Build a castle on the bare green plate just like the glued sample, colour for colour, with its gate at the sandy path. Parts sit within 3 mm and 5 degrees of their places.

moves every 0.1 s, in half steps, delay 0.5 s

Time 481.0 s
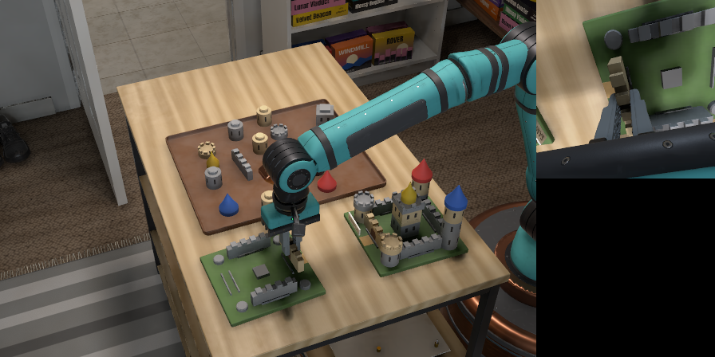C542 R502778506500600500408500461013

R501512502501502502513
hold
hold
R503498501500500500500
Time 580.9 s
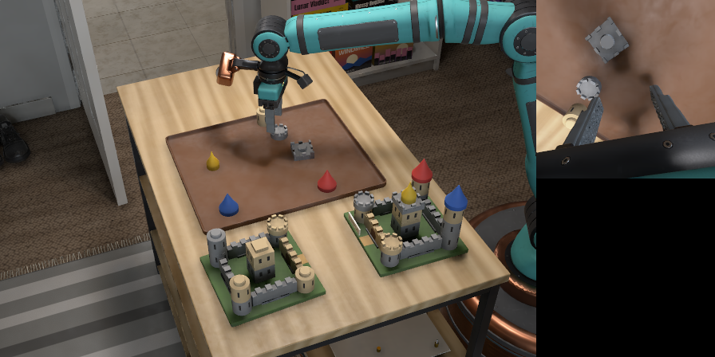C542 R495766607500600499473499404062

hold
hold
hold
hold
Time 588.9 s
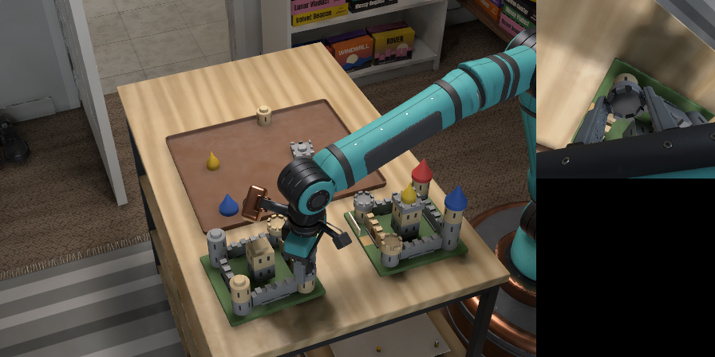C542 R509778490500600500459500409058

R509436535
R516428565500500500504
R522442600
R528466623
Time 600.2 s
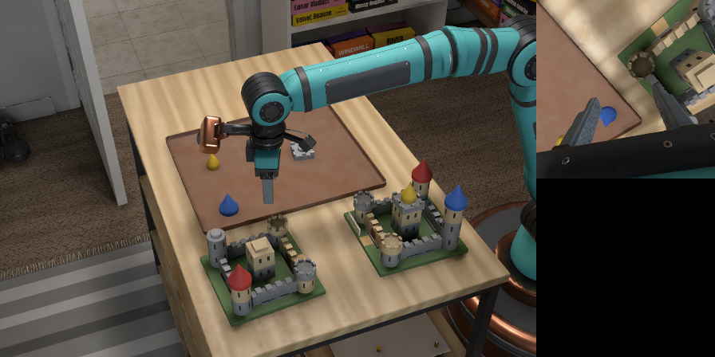C542 R493758536500600499494499400068

R544516640502486499500
R544516640502486499500
R543518638502486499500
R541526633501488502500
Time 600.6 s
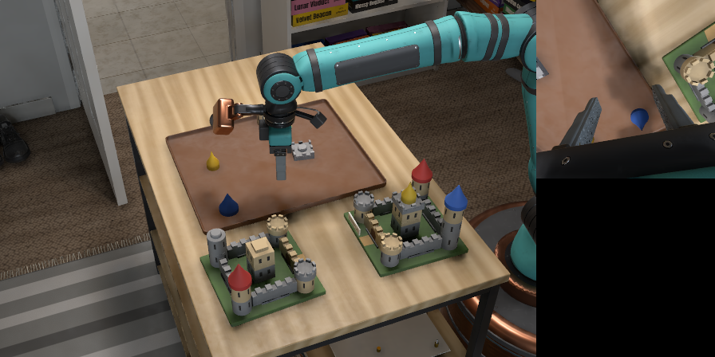C542 R499761558500600499501499400068

R539538623503488501500
R530548594503490501500
R521552563502492499500
R512538532
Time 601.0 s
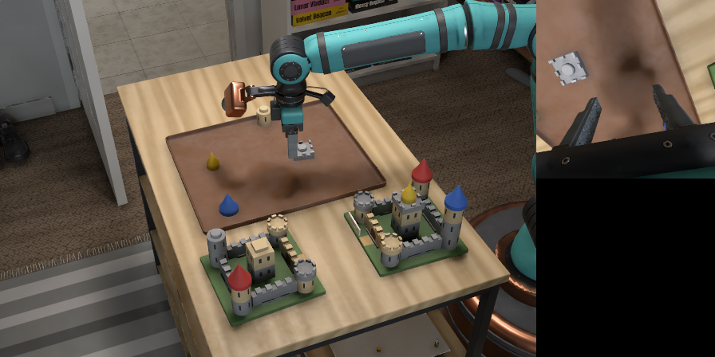C542 R505764580500600499508499400068

hold
R504506505
hold
hold
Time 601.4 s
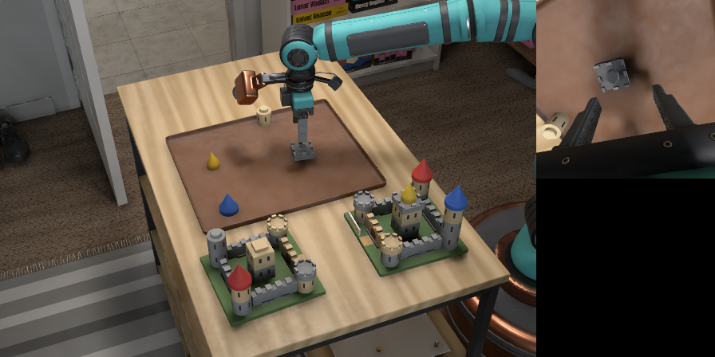C542 R510770598500600500515500401068

hold
hold
hold
R502496495
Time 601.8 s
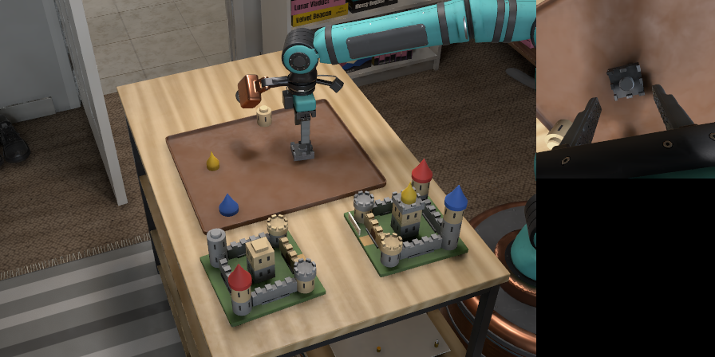C542 R511774601500600500516500401068

R504496494
hold
R503498497
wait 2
R502512499
R502530499
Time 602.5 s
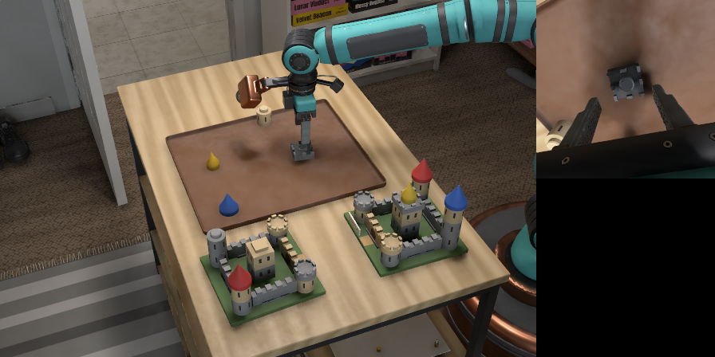C542 R511774601500600500516500401068

R502556499
R501572497
R501570497
R501558497
R502536499
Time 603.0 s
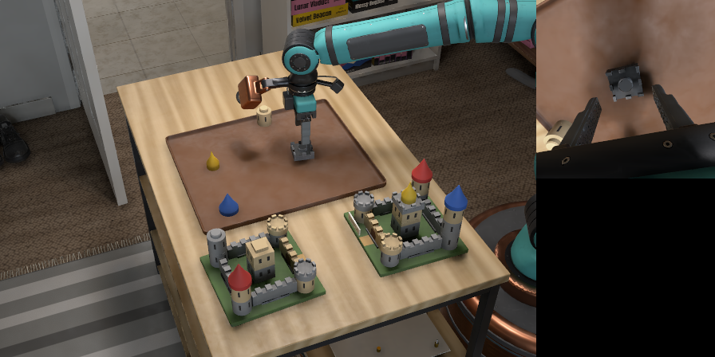C542 R511775601500600500516500401068

hold
hold
R502498499501502502490
R502498499
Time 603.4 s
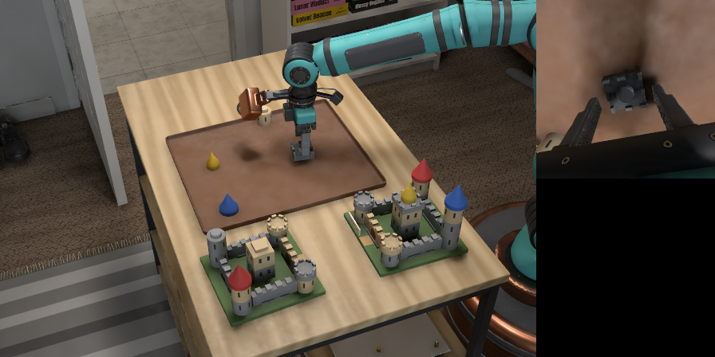C542 R511786601500600500516500401068

hold
R502498499500500500500
hold
R502498499500500500482
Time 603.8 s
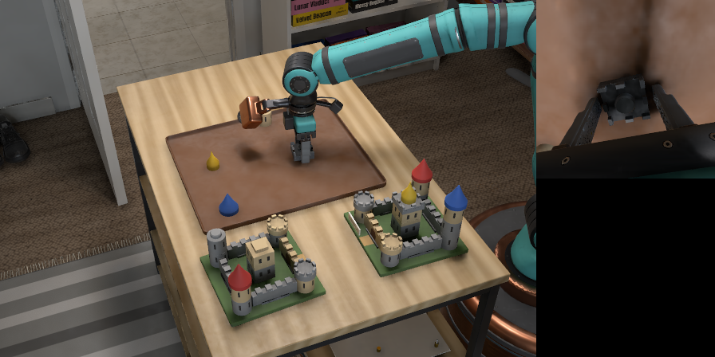C542 R511789601500600500516500401068

hold
hold
hold
hold
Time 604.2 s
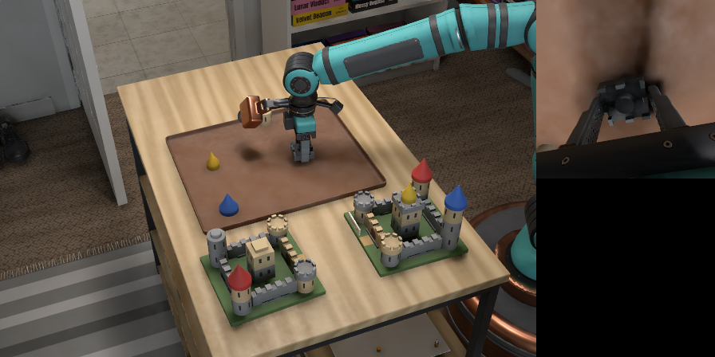C542 R511789601500600500515500401058

hold
R503478497
R501454493
R496422476500498500500
R491404454500496500500
R482410418500494500500
R473428389500492500500
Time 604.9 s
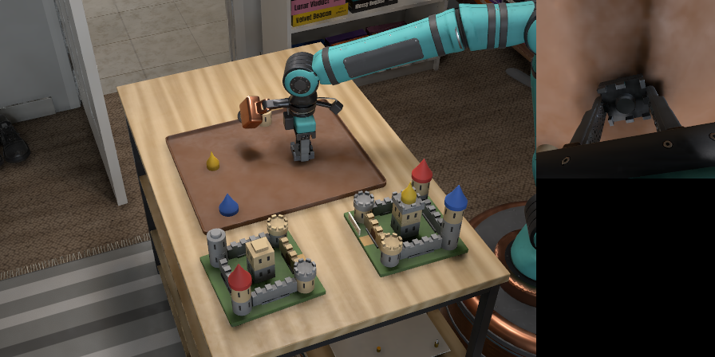C542 R511789601500600500515500401051

R467450366500490500500
R463464357498490501500
R464470352498490501500
R464472352498490501500
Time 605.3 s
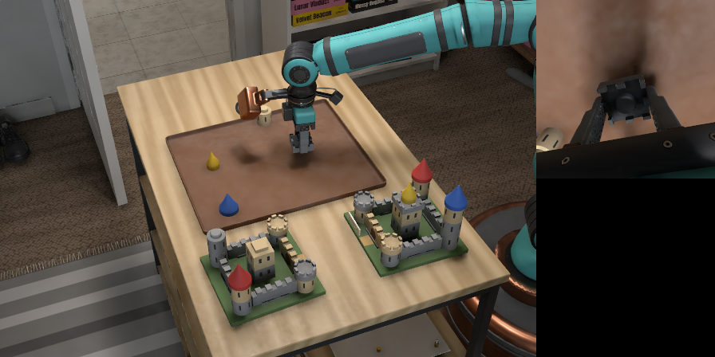C542 R510777595500600500517500401051

R463474350498490501500
R463474350498490501500
R463476350498490501500
R464474352500490500500
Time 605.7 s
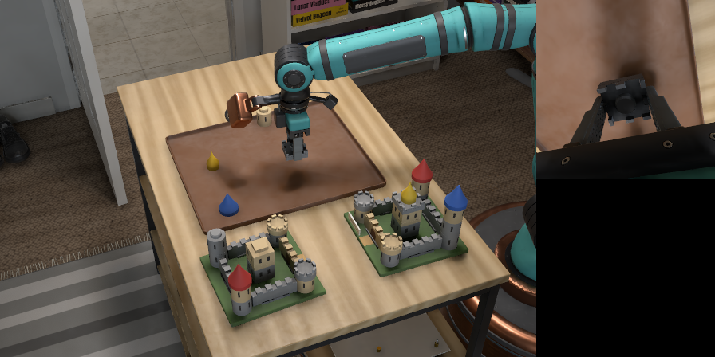C542 R504770574500600501522501402051

R464474352500490500500
R464472352498490501500
R464474352497490499500
R464474352497490499500
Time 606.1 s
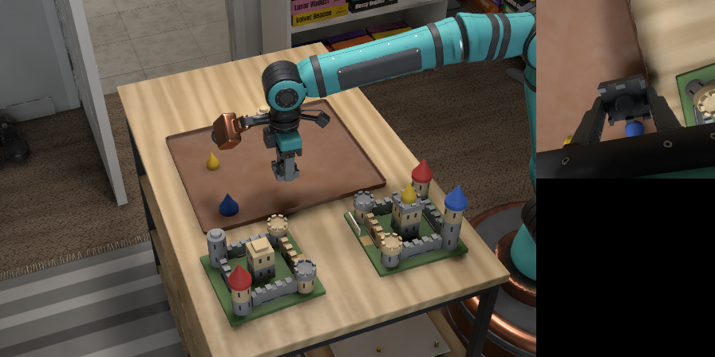C542 R499766551500600500527501404051

R463478355498490501500
R465482360498492501500
R470494382500492500500
R478506409
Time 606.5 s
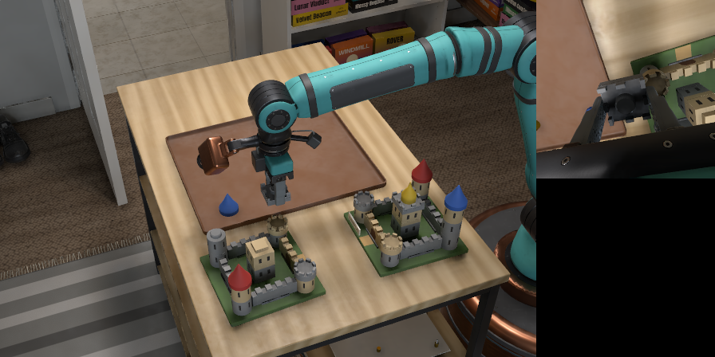C542 R493762528500600501532501405051

R487510445
R495506474498498501500
hold
hold
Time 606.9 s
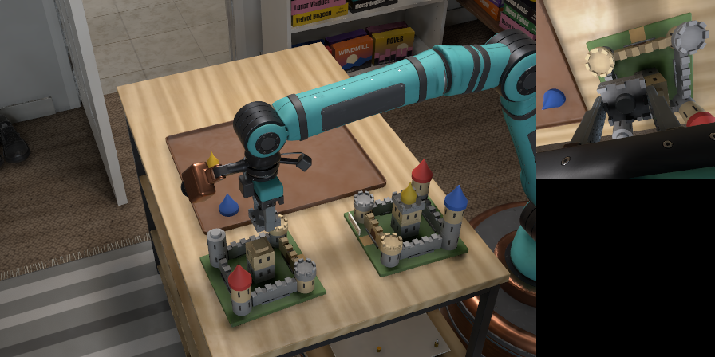C542 R487760506500600500537500407051

hold
hold
hold
R502498504
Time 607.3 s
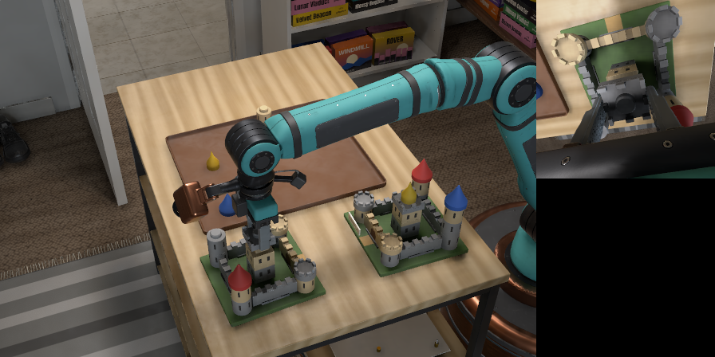C542 R485761499500600500538500408051

R500498504
hold
R502496504
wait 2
R503510503
R503524503
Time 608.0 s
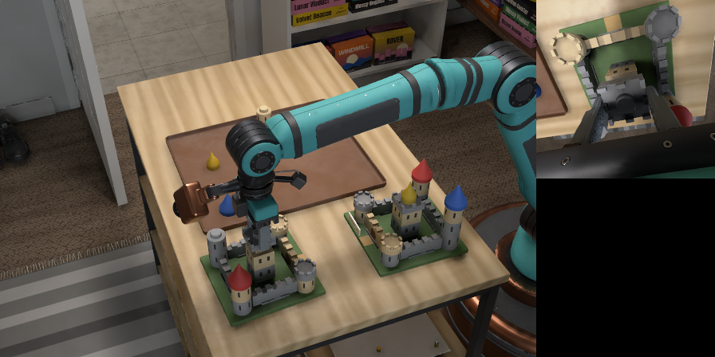C542 R485762499500600500539500408051

R503534503
R503532501
R503524501
R503512501500500500513
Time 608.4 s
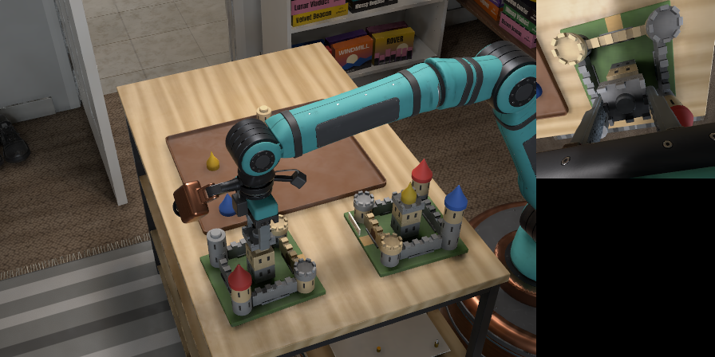C542 R485762499500600500539500408051

hold
hold
hold
R501494502
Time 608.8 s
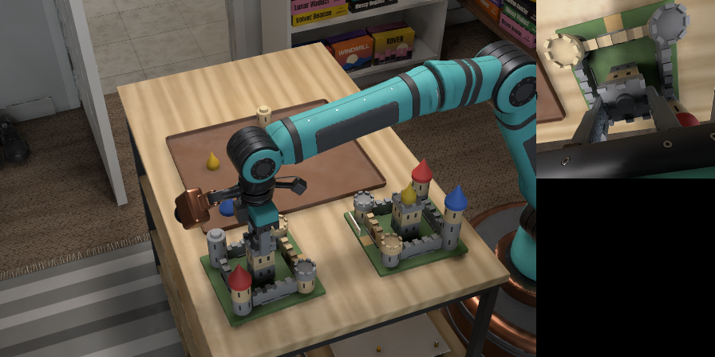C542 R486767500500600500539500408051

R502478504
R502458510
R503438536
R503428566500500500492
R503444601
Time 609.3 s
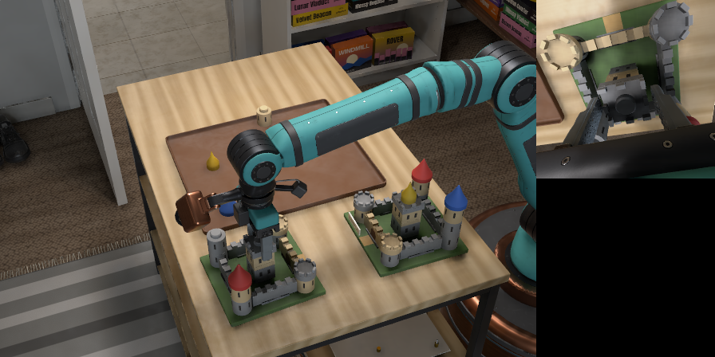C542 R486768500500600500539500408064

R505468627
R505492640
R505504646
R504508649
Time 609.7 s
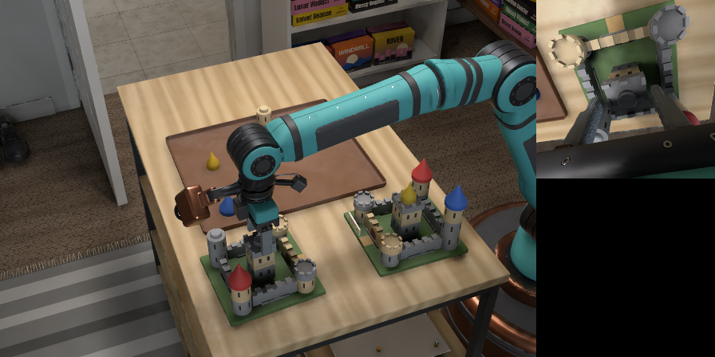C542 R486762502500600500539500408064

R506510648
R506510648
R506510648
R506510648
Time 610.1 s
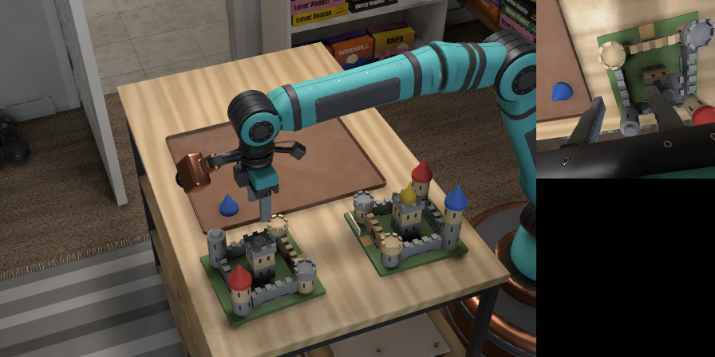C542 R486757521500600500539500408056

R506510648501498502500
R506510648
R506508648
R506508648
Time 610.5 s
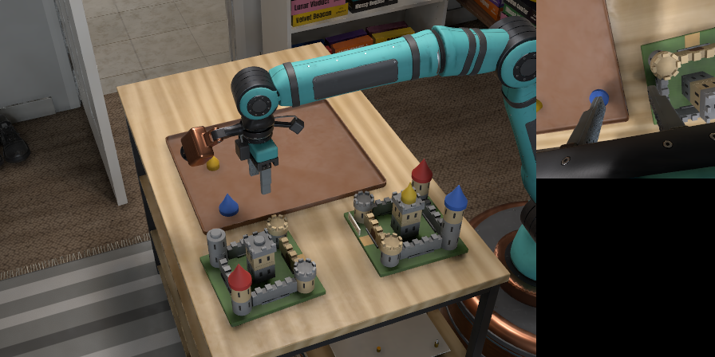C542 R486759544500600499539499408056

R505510646502500499500
R505510646
R505510646502498499500
R505510646
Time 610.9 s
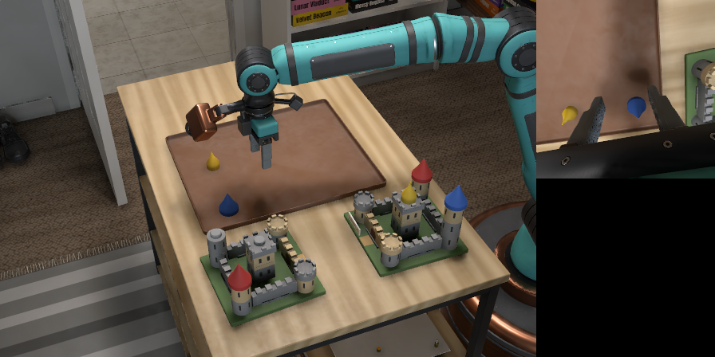C542 R486761567500600499539499408056

R508510647
R507510645
R507512645
R505520642
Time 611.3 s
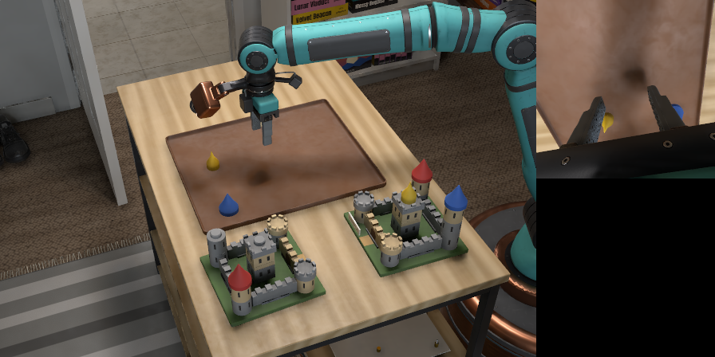C542 R487763590500600499539499408056

R505532631
R505544601
R505548566
R504536533
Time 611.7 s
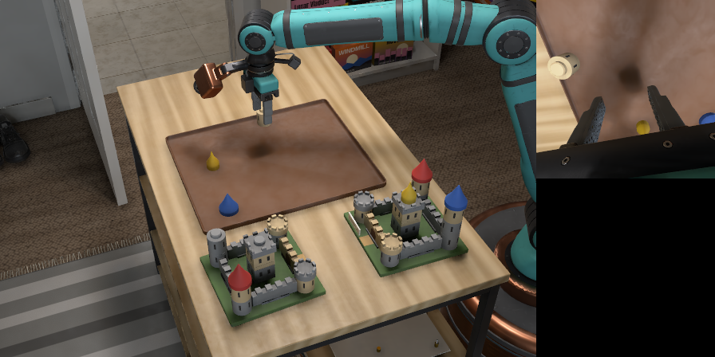C542 R487765613500600499540499408056

hold
hold
hold
hold
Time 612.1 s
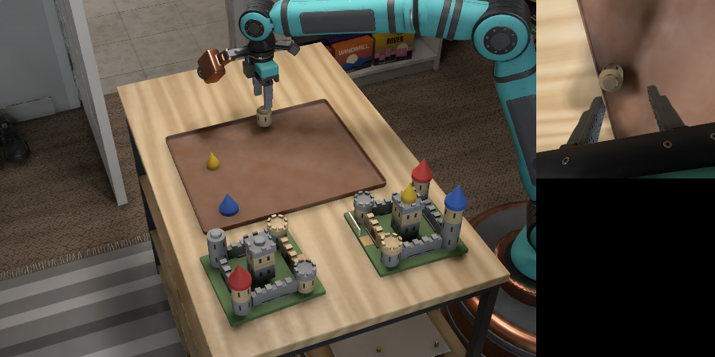C542 R487770632500600499540499408056

R502498499
hold
R503498497
hold
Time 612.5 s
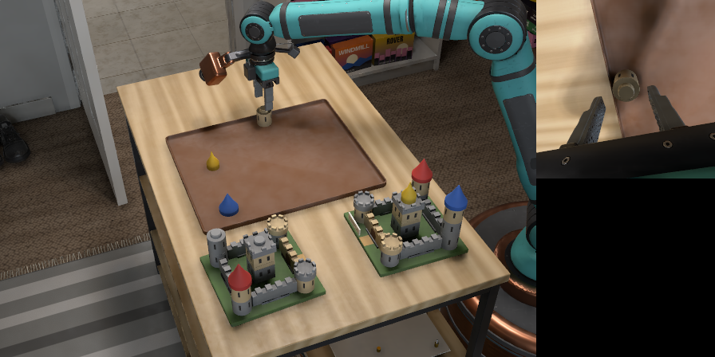C542 R487774635500600500540500408056

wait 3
R501510497
R501524497
R501542497
R502554499
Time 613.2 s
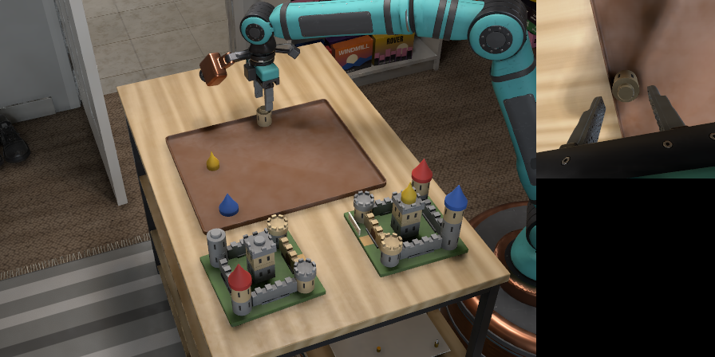C542 R487774635500600500540500408056

R502552499
R502544499
R502526499
hold
hold
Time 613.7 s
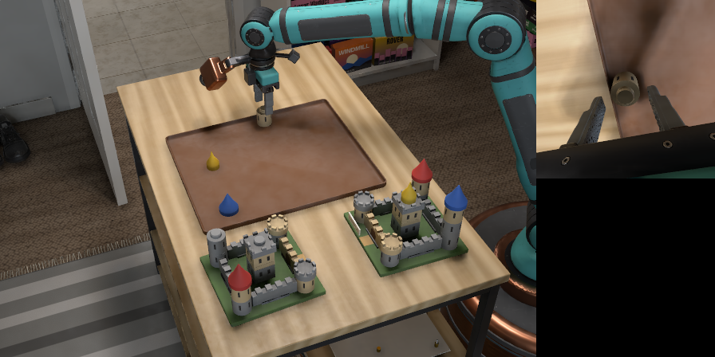C542 R487780635500600500540500408056

R502498499500500500490
hold
hold
hold
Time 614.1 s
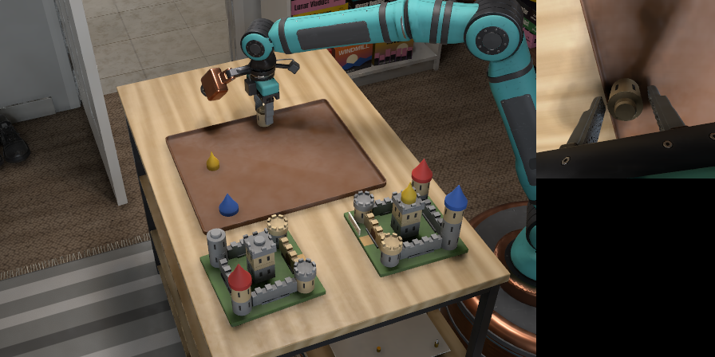C542 R487786635500600500540500408056

R502496499501500502482
hold
R504498498
hold
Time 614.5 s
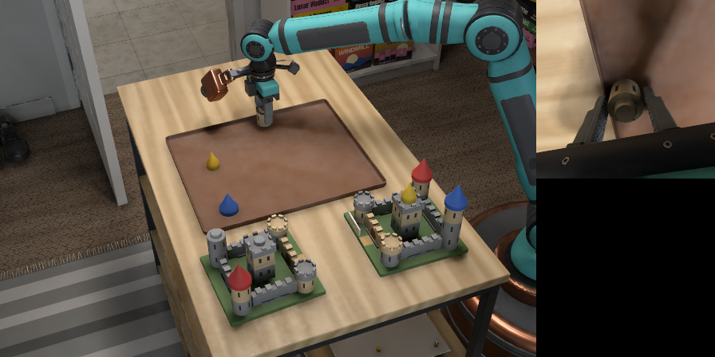C542 R487786635500600500540500408046

hold
hold
R501478497
R501454493
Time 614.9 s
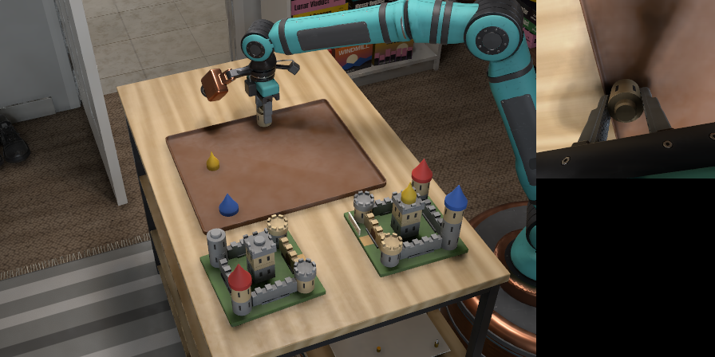C542 R487786635500600500540500408038

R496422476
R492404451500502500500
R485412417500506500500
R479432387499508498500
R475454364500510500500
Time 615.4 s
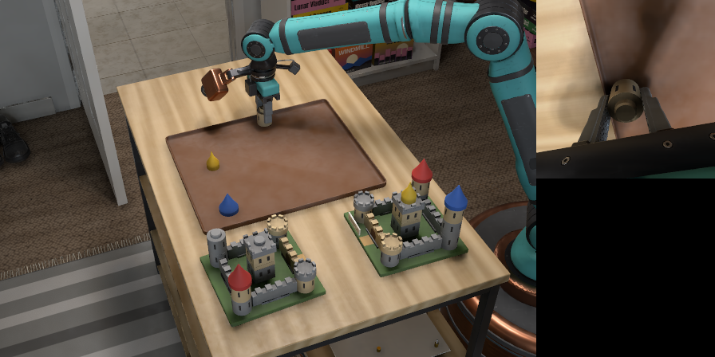C542 R487784635500600500540500408038

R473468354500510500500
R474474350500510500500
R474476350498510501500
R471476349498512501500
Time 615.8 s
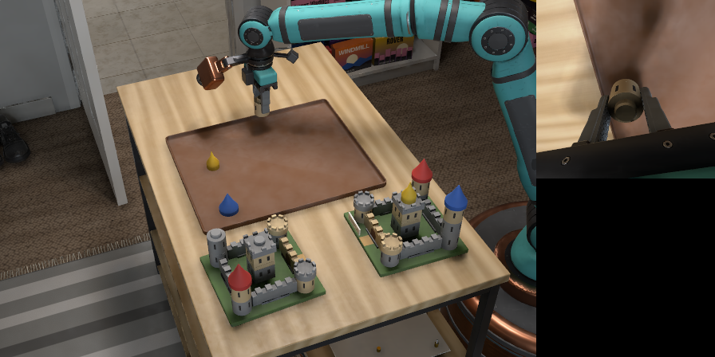C542 R485771625500600500538500408038

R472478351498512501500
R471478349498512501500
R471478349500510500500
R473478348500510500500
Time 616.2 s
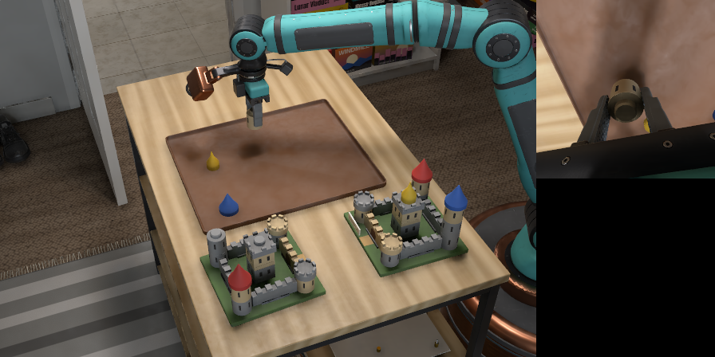C542 R481767602500600501533501406039

R473476348500510500500
R474478350498510501500
R472478351498512501500
R471478349498512501500
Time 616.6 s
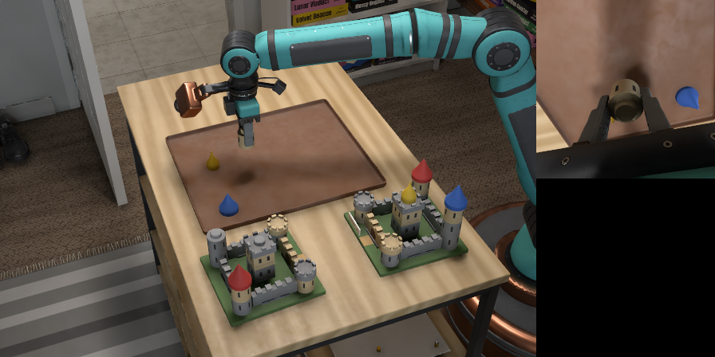C542 R476764579500600500527500404038

R471478349498512501500
R473478348500510500500
R474478350500510500500
R472480353500510500500
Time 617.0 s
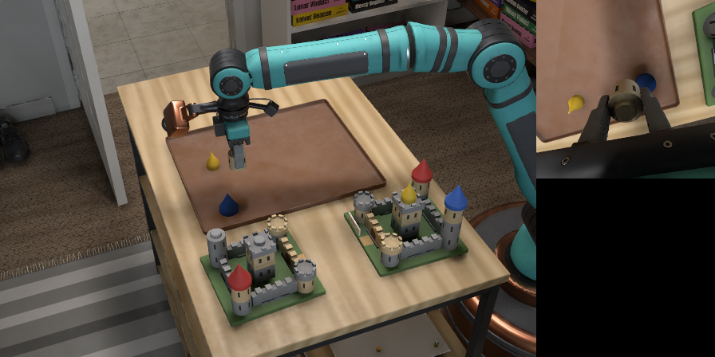C542 R472761555500600501522501402038

R473486359498510501500
R478498381498508501500
R484510409498506501500
R491510445
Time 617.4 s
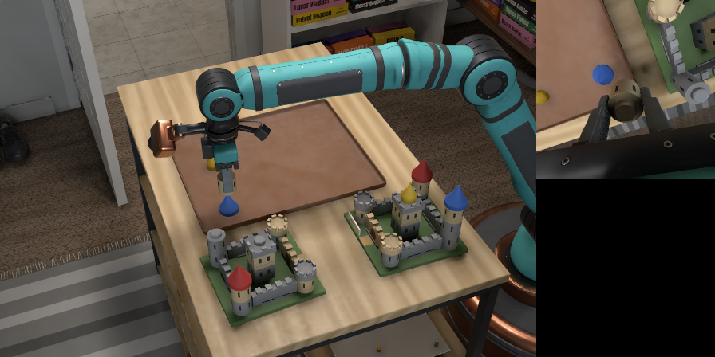C542 R467758532500600501516501401038

hold
R500500491
hold
hold
